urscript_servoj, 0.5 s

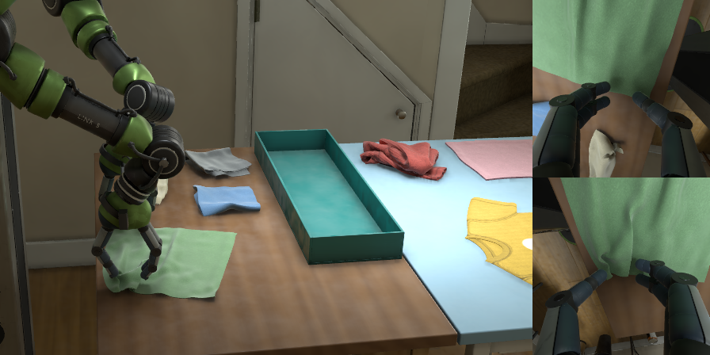R joints 1 -28 88 3 -98 4, 151 -215 40, 4 0 -100, 99 -10 4, 39, tips 0 -29 145, 12 27 146, -12 27 146. L joints -61 -14 82 27 -86 53, 164 1 51, 14 0 -99, -99 3 -14, 30, tips 0 24 146, 12 -23 147, -12 -23 147. Torso joints 835. Base. Camera 127 -1543 788, 18 90 -39, 98 -18 4
servoj([0.0099, -0.4955, 1.5434, 0.0599, -1.7054, 0.0763]) # right
rq_move(177) # right
set_thumb([0.000, -0.029, 0.145]) # right
set_index([0.012, 0.027, 0.146]) # right
set_middle([-0.012, 0.027, 0.146]) # right
servoj([-1.0646, -0.2369, 1.4290, 0.4714, -1.5085, 0.9276]) # left
rq_move(194) # left
set_thumb([0.000, 0.024, 0.146]) # left
set_index([0.012, -0.023, 0.147]) # left
set_middle([-0.012, -0.023, 0.147]) # left
set_torso([0.835])
set_base([0.000, 0.000, 0.0000])

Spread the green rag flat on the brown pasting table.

servoj([0.0050, -0.5372, 1.6215, 0.0619, -1.7103, 0.0814]) # right
rq_move(175) # right
set_thumb([0.000, -0.029, 0.146]) # right
set_index([0.012, 0.028, 0.146]) # right
set_middle([-0.012, 0.028, 0.146]) # right
servoj([-1.0651, -0.2376, 1.4288, 0.4716, -1.5076, 0.9277]) # left
set_thumb([0.000, 0.025, 0.146]) # left
set_middle([-0.012, -0.023, 0.146]) # left
